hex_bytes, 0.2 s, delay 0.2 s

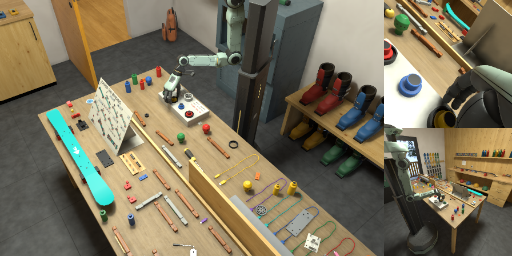R -125 1399 1675, 0 100 0, -64 0 -77, 66, tips 20 13 149, 31 98 150, 8 99 150, -13 48 79. Base. Camera 2298, 0 71 71, 100 0 0

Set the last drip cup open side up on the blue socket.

8F787070C7FC7FF73A5C38017C48007F483D80080183E800800800800800800800
